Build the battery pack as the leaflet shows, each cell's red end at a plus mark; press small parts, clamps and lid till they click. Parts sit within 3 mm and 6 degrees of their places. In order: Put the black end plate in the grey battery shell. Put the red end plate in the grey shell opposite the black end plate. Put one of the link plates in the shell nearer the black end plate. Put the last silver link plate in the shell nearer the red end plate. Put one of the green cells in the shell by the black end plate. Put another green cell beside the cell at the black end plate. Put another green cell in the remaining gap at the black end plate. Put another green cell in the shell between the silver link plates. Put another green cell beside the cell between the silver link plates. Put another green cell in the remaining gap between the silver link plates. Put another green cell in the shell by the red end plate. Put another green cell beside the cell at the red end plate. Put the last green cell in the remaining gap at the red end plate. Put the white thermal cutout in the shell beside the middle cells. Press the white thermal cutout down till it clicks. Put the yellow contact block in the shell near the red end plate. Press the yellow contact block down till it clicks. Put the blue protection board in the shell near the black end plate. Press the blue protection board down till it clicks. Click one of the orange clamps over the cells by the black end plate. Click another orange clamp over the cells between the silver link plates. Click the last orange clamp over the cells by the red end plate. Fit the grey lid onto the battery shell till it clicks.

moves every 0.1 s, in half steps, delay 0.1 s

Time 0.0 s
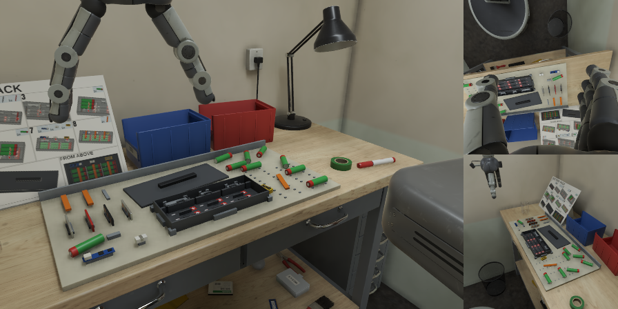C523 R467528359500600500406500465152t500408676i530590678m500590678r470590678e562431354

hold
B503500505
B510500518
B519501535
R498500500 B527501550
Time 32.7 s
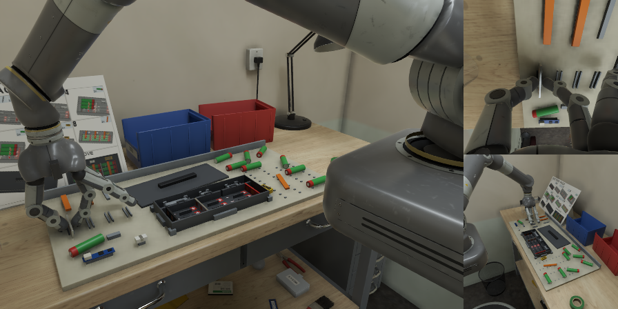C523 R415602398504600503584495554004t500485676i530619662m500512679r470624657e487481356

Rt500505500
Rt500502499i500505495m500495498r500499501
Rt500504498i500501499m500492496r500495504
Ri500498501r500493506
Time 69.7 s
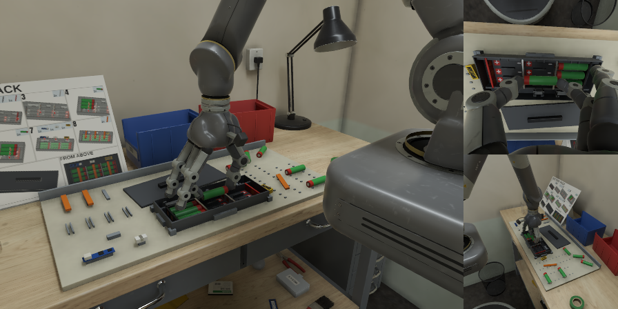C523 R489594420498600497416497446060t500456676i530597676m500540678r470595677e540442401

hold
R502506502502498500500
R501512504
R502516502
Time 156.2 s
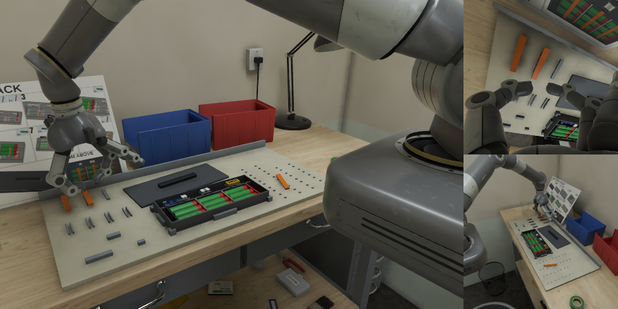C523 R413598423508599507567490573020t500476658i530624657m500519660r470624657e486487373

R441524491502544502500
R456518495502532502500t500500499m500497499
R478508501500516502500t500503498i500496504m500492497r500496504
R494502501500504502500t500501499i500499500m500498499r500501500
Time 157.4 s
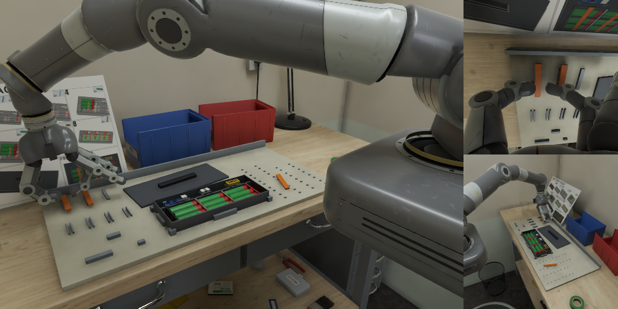C523 R403604421509599506584489554015t500480658i530625657m500518660r470623659e481504376

R500512500
R500508500
hold
hold
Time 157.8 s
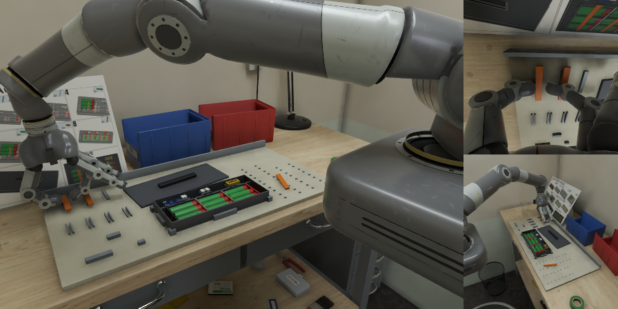C523 R403606421509599506584489554016t500480658i530625657m500518660r470623659e481505376

Rt500504500m500496500r500502498
Rt500505500m500495500
Rt500505500
Rt500504500m500495500
Rt500504500m500495500
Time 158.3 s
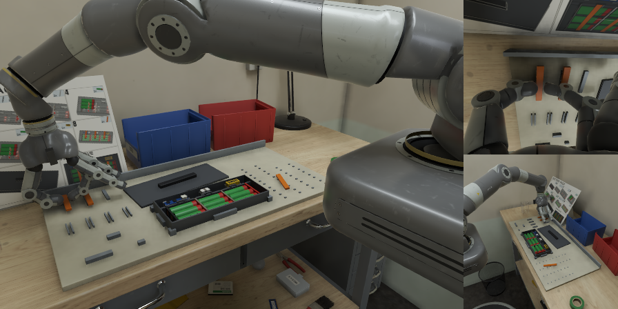C523 R403606421509599506584489554008t500483658i530625657m500514660r470622659e481505376

Rm500495500
Rt500500499i500499501m500498499r500502498
Rt500501498i500494505m500495496r500499500
Rt500502497i500493506m500494495r500495504
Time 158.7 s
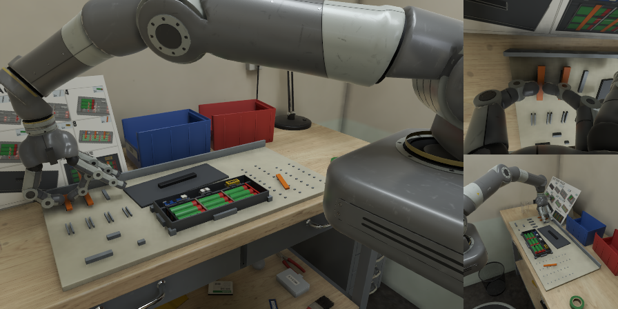C523 R403605421509599506584489554004t500485659i530625657m500513661r470622660e481505376

R500492500t500504497i500493506m500493496r500492506
R504482499i500492506m500494497r500493505
R514470498i500492506r500496503
R531460497i500492506r500499500
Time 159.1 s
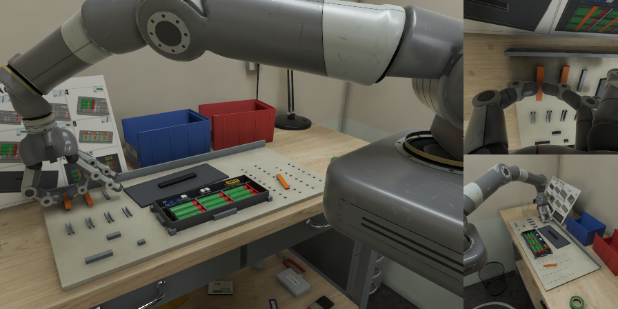C523 R403604421509599506584489554004t500484658i530617664m500512660r470610669e481503376

R554458494500500498500i500492505r500501499
R572464489i500492505
R585476487i500493504r500503498
R595488486i500493504
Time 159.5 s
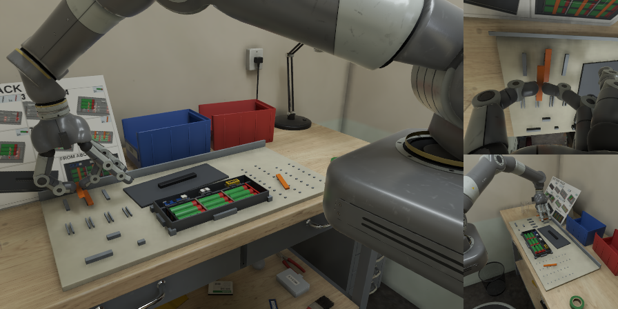C523 R416595419509599506584490554005t500484658i530606671m500512660r470604673e488481368

R601496487503500496500
R599498485i500495502
R599500485
R601500487501500496500i500497501
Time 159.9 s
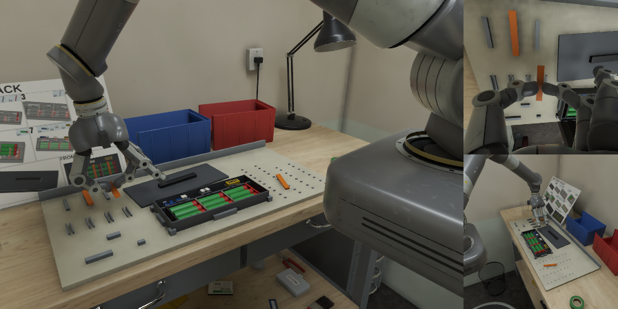C523 R435594416509599507583488554005t500484658i530600674m500512660r470605672e494468364

R601504487i500496502
R599512487
R595518486501500496500
R593520488
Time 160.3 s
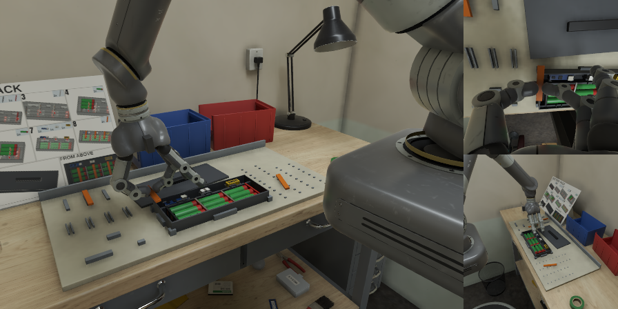C523 R461596413510599507583487554005t500484658i530595676m500512660r470605672e504455361

R574516489
R548510493
R525506496
hold
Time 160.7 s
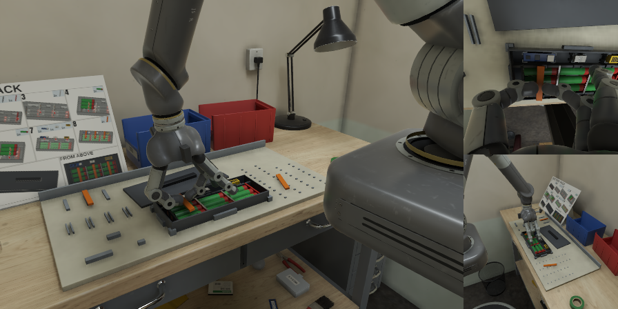C523 R475599411511599507583487554005t500484658i530594677m500512660r470605672e507452361

R502500500500500498500
hold
Ri500501499
R498502500t500508496i500503498m500490495r500505497
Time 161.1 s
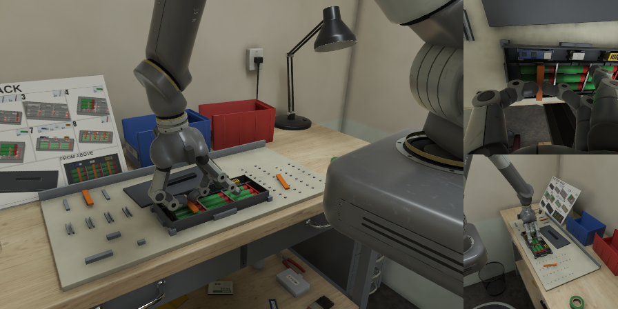C523 R475599411512599508583486554005t500484658i530594677m500512660r470605672e507452361

R496508499t500510495m500486493
R496510499i500501500m500486492r500504498
R498510500t500510494i500499501
R500510500m500485491
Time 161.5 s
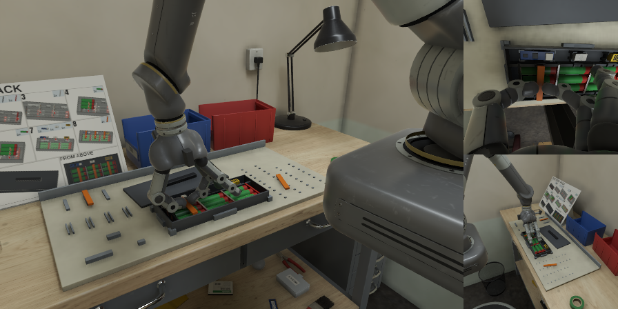C523 R474601411512599508583486554004t500485658i530597675m500512660r470608670e506454361

R502510500i500498501r500498501
R502512500r500496502
R502518500
R502520500r500495503
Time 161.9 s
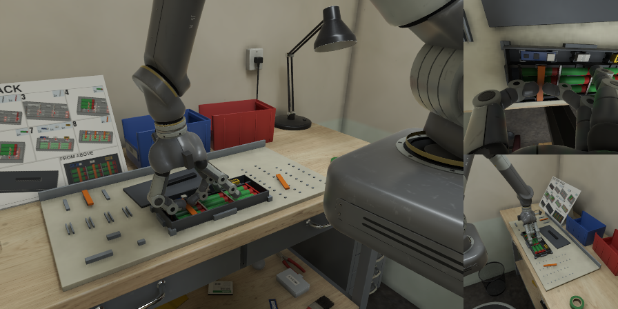C523 R474602411512599508583486554005t500485657i530595676m500513660r470605672e505454361

R504520503t500508496r500495503
R502520500
R502518500m500485494r500498501
R502510500t500504499m500493498r500499500
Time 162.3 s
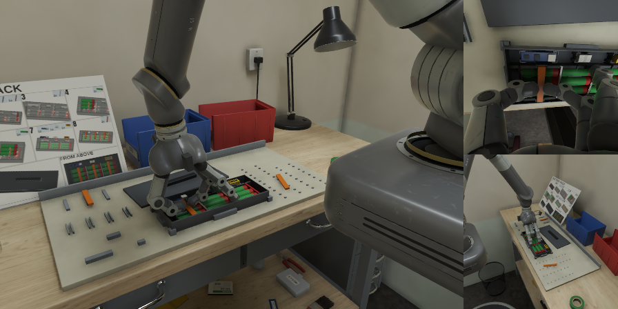C523 R474603411512599508583485554005t500485657i530595676m500514659r470603673e504455361

R502498500498500500500t500500501m500499500r500501500
R502494500t500498500m500501500
Rt500497500m500502500
Rr500499500
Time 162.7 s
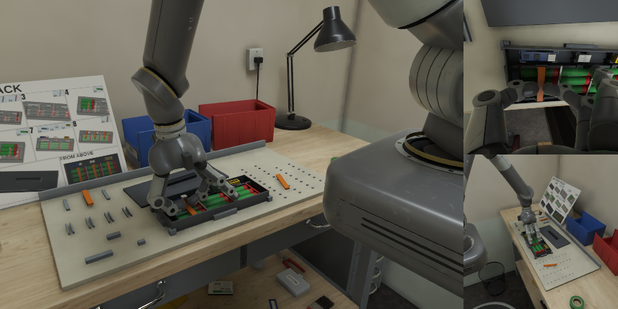C523 R475602411513599507583485554006t500484657i530595676m500513659r470605673e505454361

Ri500512493m500502500r500509494
Ri500517491r500509494
R502496500i500520488r500516488
R500492502t500498500i500516489m500502500r500511491
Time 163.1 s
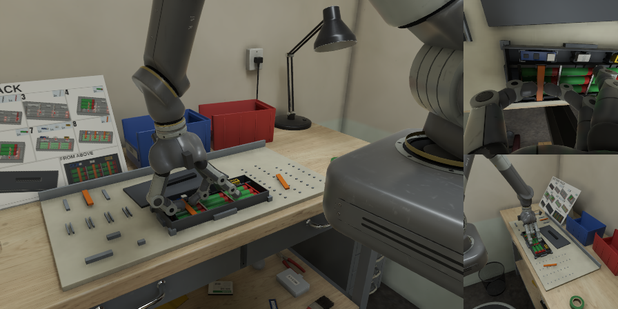C523 R475602411512599507583486554010t500482657i530608670m500516660r470611668e505454361

R487484504t500497501i500513490m500503501r500511491
R471476508i500509493r500507494
R439474517i500506495
R405478524t500499500m500501500r500501499
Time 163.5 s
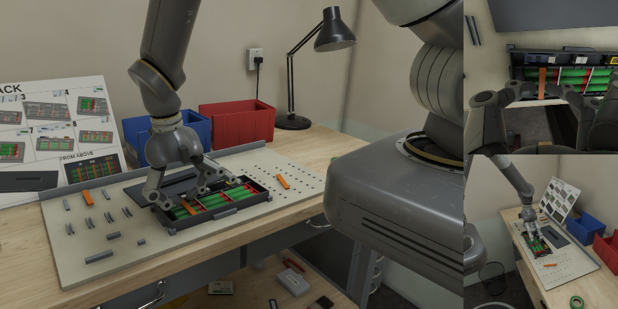C523 R470598412512599507583486554015t500480658i530623658m500518660r470624658e505454361

R386486531498500502500r500503497
R380496532i500502498
R380506534499500504500r500503497
R378516534r500503497
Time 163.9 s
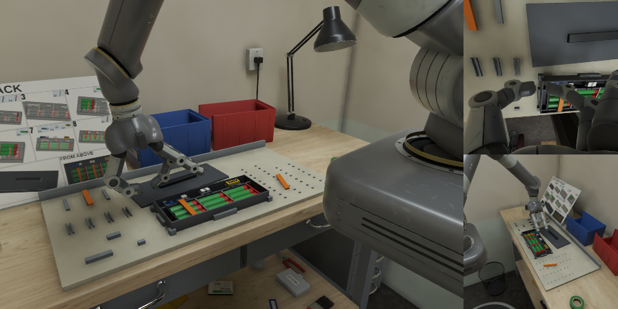C523 R445595419512599506583487554016t500480658i530623659m500519660r470622659e495467365

R384522531499500504500
R395526529
R413524525499500504500
R436518519r500504496
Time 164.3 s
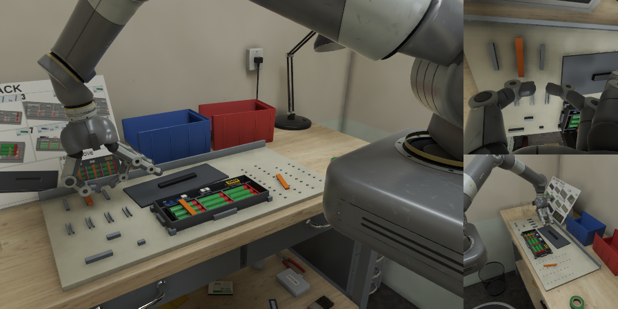C523 R423599424511599506583487554016t500480658i530623659m500519660r470622659e487483371

R462510512
R483504504
hold
hold
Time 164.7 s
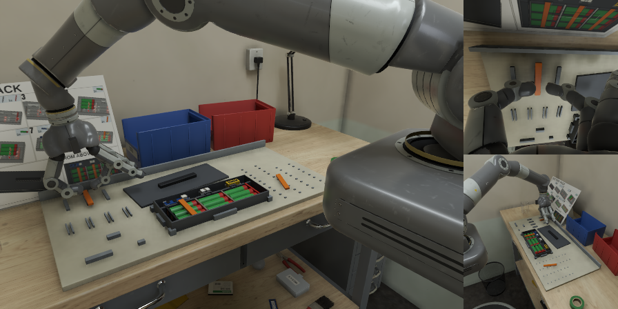C523 R413602427511599506583488554016t500480658i530623659m500519660r470622659e484494376

R502504502500500502500
R502510502
R502512502500500502500
R500514500
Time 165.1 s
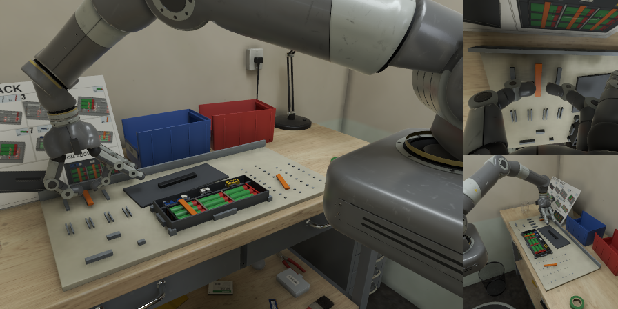C523 R413603427509599506583489554016t500480658i530623659m500519660r470622659e484494376

R500512500
R500508500
R500504500
hold
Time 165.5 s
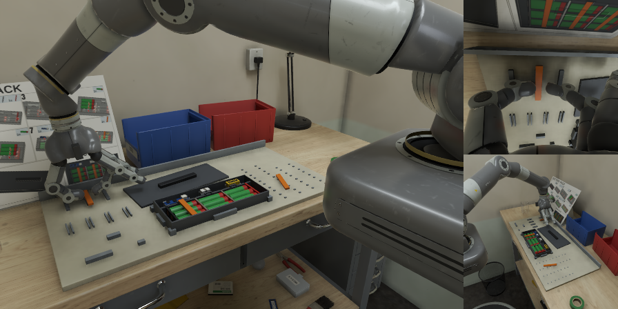C523 R413606427509599506583490554016t500480658i530623659m500519660r470622659e483495376

Rt500504500i500502498m500496500r500503498
Rt500505500m500495500
Rm500495500
Rt500504500m500495500
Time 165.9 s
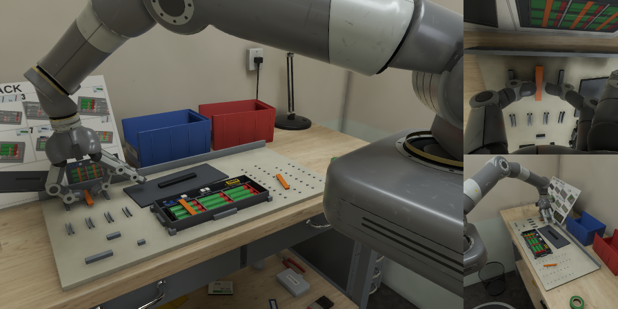C523 R413606427509599506584490554009t500483658i530622660m500515660r470624658e483495376

Rt500503500m500495500
Rt500503500m500495500
Rt500504500m500495500
Rt500504500
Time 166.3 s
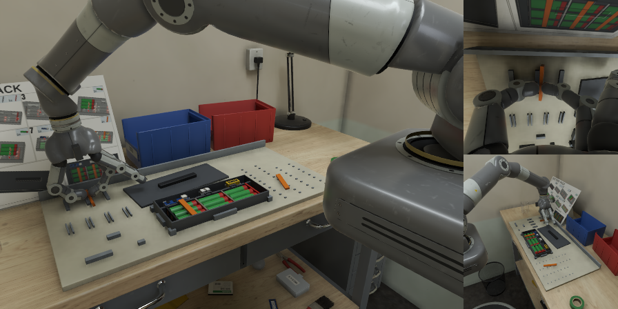C523 R413606427509599506584490554001t500486658i530622660m500510660r470625657e483495376

R500498500t500504500m500500499
R500492500t500501499m500496498r500499501
R502484500t500502498i500499501m500493496r500494505
R516470498t500502497i500494505m500492496r500493506
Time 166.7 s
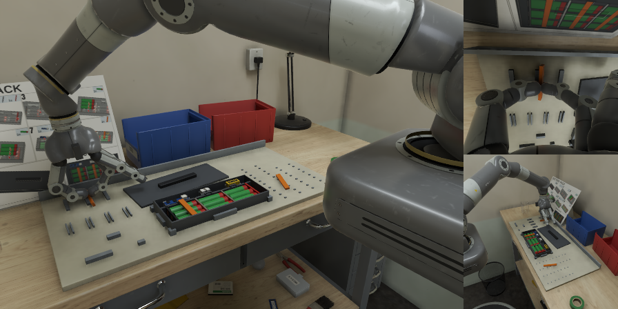C523 R413605427509599506584490554000t500488658i530622660m500510660r470624657e483495376

R535458497t500503498i500491507r500492506
R563456495500500498500i500491507r500492506
R586464493i500493505r500492506
R600478491503500496500i500493504r500492505
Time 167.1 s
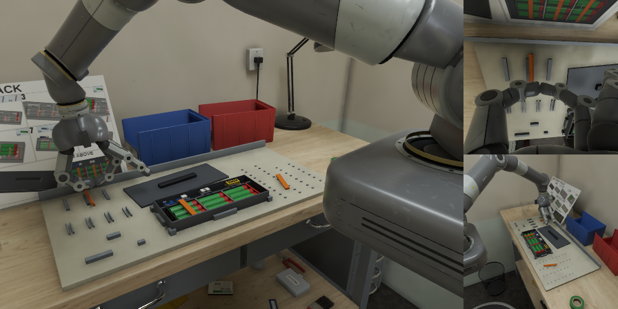C523 R423596427509599506583489554000t500488657i530613667m500507660r470615665e489478371

R607488490i500495503r500492505
R607496490501502496500t500501500i500494503m500497499r500492505
R606500492501502494500m500498499r500493504
R606502492t500500499i500499500r500499501
